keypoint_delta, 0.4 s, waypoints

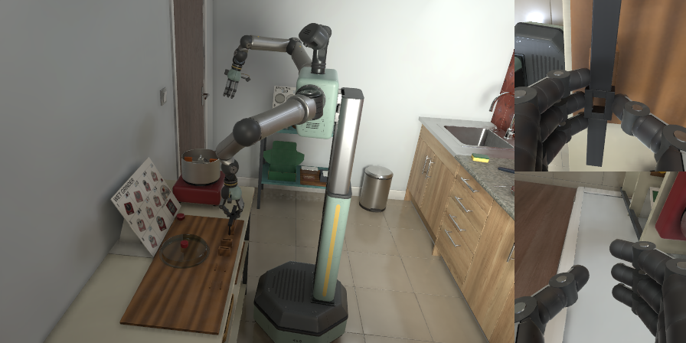R -141 550 2208, -28 96 -4, 12 -1 -99, 19, tips 0 -19 145, 23 17 147, 0 18 147, -23 17 146. L -67 917 1482, 7 100 -1, -99 7 10, 19, tips 0 18 144, 23 -15 146, 0 -19 147, -23 -15 146. Base. Camera 1016, 2 43 90, 100 -5 0

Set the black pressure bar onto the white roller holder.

R501500500499500506499500497t500500500i500500500m500500500r500500500 L484418531514500499484502502t500470483i500516493m500519492r500516493 B500500500
